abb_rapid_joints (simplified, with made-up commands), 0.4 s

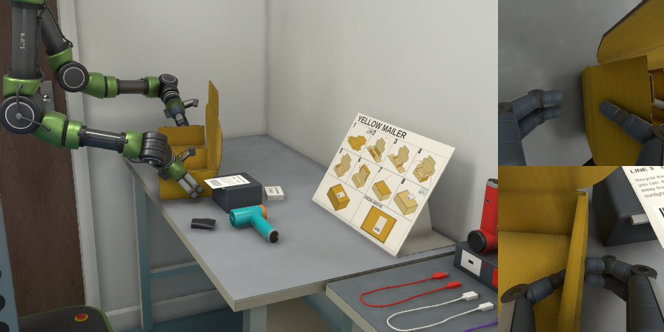R joints 15 -16 93 56 -60 43, 479 -227 816, 63 -5 -77, -8 -100 0, 9, tips 0 -14 129, 12 12 131, -12 13 131. L joints 3 14 71 67 -96 59, 562 73 895, 21 -51 -83, -39 -83 41, 46, tips 0 32 130, 12 -31 131, -12 -31 131. Torso joints 732. Base. Camera -80 -1746 1429, 41 86 -31, 90 -43 0
T_ROB_R: MoveAbsJ [14.5,-15.7,92.6,55.6,-60.4,43.4], v10, fine, tool0;
T_ROB_R: g_MoveTo 8.9;
T_ROB_R: Set_thumb [0.0,-13.6,129.4];
T_ROB_R: Set_index [11.5,12.4,130.5];
T_ROB_R: Set_middle [-11.5,12.5,130.9];
T_ROB_L: MoveAbsJ [3.1,13.7,71.4,67.2,-96.1,58.8], v10, fine, tool0;
T_ROB_L: g_MoveTo 46.3;
T_ROB_L: Set_thumb [0.0,32.4,129.5];
T_ROB_L: Set_index [11.5,-31.1,130.7];
T_ROB_L: Set_middle [-11.5,-30.9,130.8];
Set_torso [732.3];
Set_base [0.0,0.0,0.0];

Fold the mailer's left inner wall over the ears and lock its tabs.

T_ROB_R: MoveAbsJ [13.7,-15.9,92.0,55.7,-58.4,42.8], v10, fine, tool0;
T_ROB_R: g_MoveTo 6.2;
T_ROB_R: Set_thumb [0.0,-11.9,129.3];
T_ROB_R: Set_index [11.5,8.7,129.0];
T_ROB_R: Set_middle [-11.5,12.6,130.8];
T_ROB_L: MoveAbsJ [-2.8,11.8,66.7,73.5,-89.2,47.8], v150, fine, tool0;
T_ROB_L: Set_thumb [0.0,32.0,128.8];
T_ROB_L: Set_index [11.5,-30.4,131.0];
Set_base [0.0,-0.1,0.0];
